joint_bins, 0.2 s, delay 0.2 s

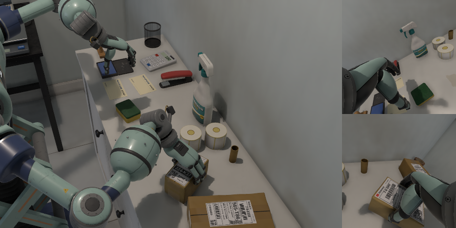R joints 59 51 -61 104 34 -98 100, 592 -332 73, 11 7 -99, 56 -83 0, 76, tips 16 0 124, 21 92 125, 4 91 125, -13 90 122. L joints 93 31 -79 122 60 -104 93, 495 74 220, 0 0 -100, -99 -17 0, 84, tips 15 3 124, 21 -96 125, 4 -96 126, -12 -97 121. Torso joints 354. Camera 245 -1014 1012, 28 68 -68, 93 -37 2

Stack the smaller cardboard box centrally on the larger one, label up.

128 128 128 129 128 127 128 160 128 139 125 128 122 127 128 124 127 128 126 128 128 128 128 128 128 128 128 224 128 128 128 128 128 128 128 128 128 128 128 128 128
